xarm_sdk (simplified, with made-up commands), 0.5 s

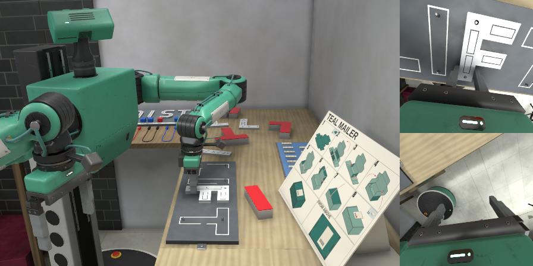R 405 -563 222, 0 0 -100, 0 -100 0, 110. L 431 -21 27, 0 0 -100, 28 -96 0, 35. Base. Camera 862 -1034 606, -35 87 -34, 93 35 -4
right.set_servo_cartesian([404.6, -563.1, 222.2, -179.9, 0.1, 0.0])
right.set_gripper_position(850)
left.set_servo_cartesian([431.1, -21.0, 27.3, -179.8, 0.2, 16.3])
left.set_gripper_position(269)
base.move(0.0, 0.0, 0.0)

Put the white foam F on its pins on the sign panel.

right.set_servo_cartesian([404.9, -563.1, 222.2, -180.0, 0.1, 0.0])
left.set_servo_cartesian([431.1, -20.9, 26.4, -179.8, -0.3, 16.3])
left.set_gripper_position(362)
